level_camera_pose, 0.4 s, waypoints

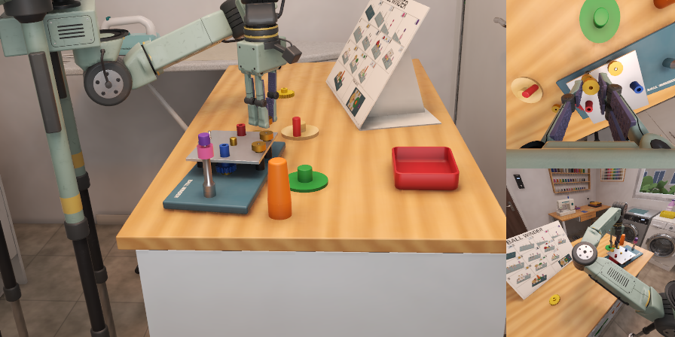R 0 363 1102, -1 100 0, -67 -1 -74, 26. Base. Camera 473, -3 40 92, 100 6 0
R500591525499600500433499426026 B500500500

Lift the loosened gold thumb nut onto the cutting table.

R520600528500600500401500486018
